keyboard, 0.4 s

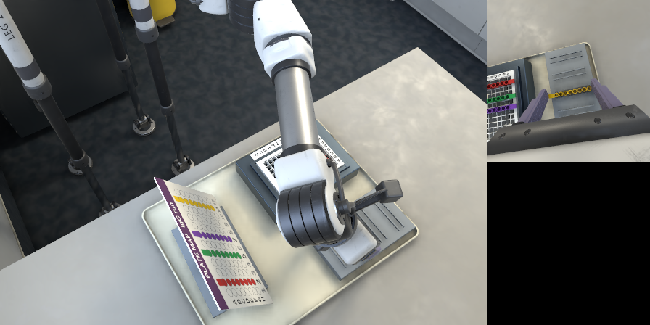R 178 636 270, 45 84 29, 54 0 -84, 82. Camera 679, 0 85 52, 100 0 0

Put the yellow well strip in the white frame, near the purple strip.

> a3 r24 w2 e3 x5
